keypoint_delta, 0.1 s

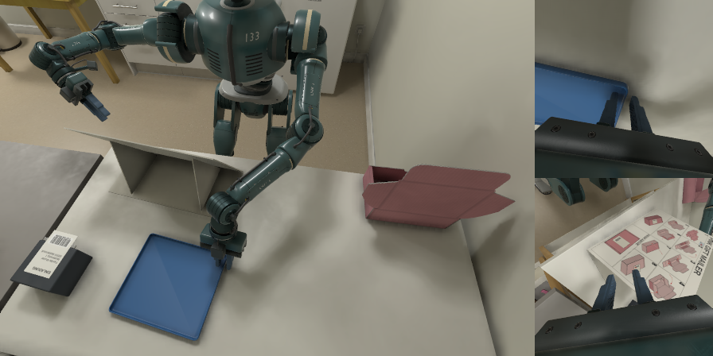R -533 559 615, 57 70 -42, 68 -69 -23, 30. L -130 719 190, -10 93 -35, 96 1 -26, 22. Base. Camera 738, -1 83 55, 100 1 0

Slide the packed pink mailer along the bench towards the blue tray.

L503492501509500498490500504 B500500500
